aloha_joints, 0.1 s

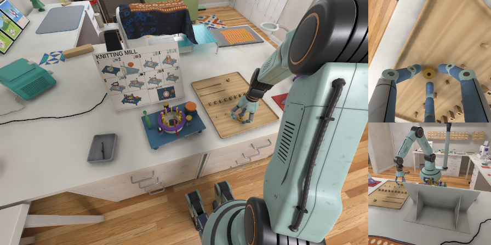R joints 30 25 109 10 37 -43, 380 -230 30, -1 1 -100, 99 10 0, 42, tips 0 -29 146, 25 15 147, -25 15 146. Torso joints 154. Camera 50 189 642, 53 -16 -83, -30 -96 0
[0.521, 0.431, 1.903, 0.171, 0.652, -0.753, 0.29, 0.000, -0.029, 0.146, 0.025, 0.015, 0.147, -0.025, 0.015, 0.146, 0.154]

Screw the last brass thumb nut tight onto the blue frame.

[0.520, 0.434, 1.905, 0.172, 0.646, -0.754, 0.30, 0.000, -0.029, 0.146, 0.025, 0.015, 0.147, -0.025, 0.015, 0.146, 0.154]
